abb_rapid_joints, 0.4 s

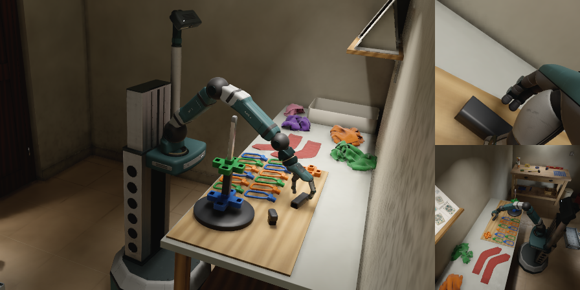R joints 6 35 88 19 5, 723 -52 907, 4 4 -100, 99 -17 3, 51, tips 15 14 124, 21 79 125, 4 80 126. Torso joints 528. Base. Camera 1052 -1561 1727, -40 83 -39, 88 46 7
MoveAbsJ [6.1,34.8,87.6,18.8,4.6], vmax, fine, tool0;
g_MoveTo 50.8;
Set_thumb [15.2,13.6,124.4];
Set_index [21.1,79.4,125.1];
Set_middle [4.4,79.5,125.5];
Set_torso [527.8];
Set_base [0.0,0.0,0.0];

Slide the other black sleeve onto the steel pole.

MoveAbsJ [5.9,35.9,88.6,16.4,4.7], vmax, fine, tool0;
g_MoveTo 41.0;
Set_thumb [15.2,18.6,124.4];
Set_index [21.1,74.4,125.1];
Set_middle [4.4,74.5,125.5];
Set_base [0.1,0.0,0.0];
